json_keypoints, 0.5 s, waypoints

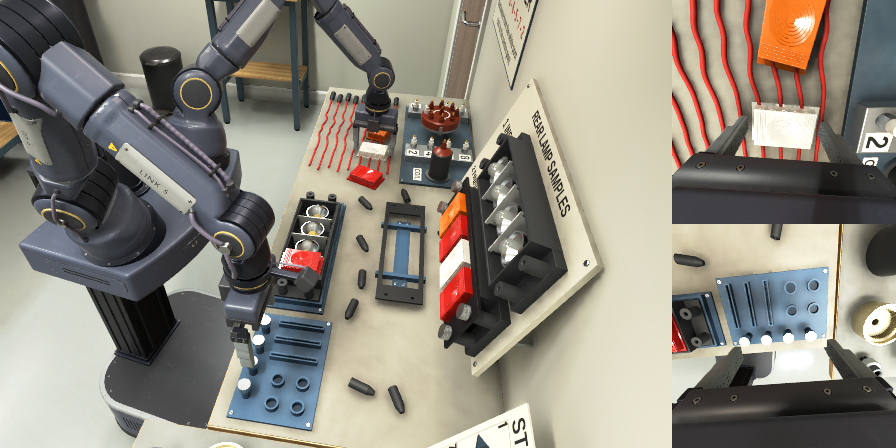R 432 -282 133, 0 0 -100, 16 -99 0, 110. L 434 459 22, 0 0 -100, 100 5 0, 92. Base. Camera 681 -679 773, -22 71 -67, 95 31 2
{"right": {"points": [431.2, -282.4, 253.2, 421.1, -218.0, 133.3, 442.1, -346.0, 133.0]}, "left": {"points": [434.6, 458.5, 141.9, 490.0, 461.8, 21.8, 378.6, 455.9, 22.1]}, "base": [0.0, 0.0, 0.000]}

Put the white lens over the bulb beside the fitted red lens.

{"right": {"points": [430.1, -282.6, 253.2, 421.0, -218.1, 133.3, 441.9, -346.2, 133.0]}, "left": {"points": [434.2, 459.9, 140.4, 470.1, 460.8, 20.4, 398.7, 457.1, 20.4]}, "base": [-0.3, 0.2, 0.000]}
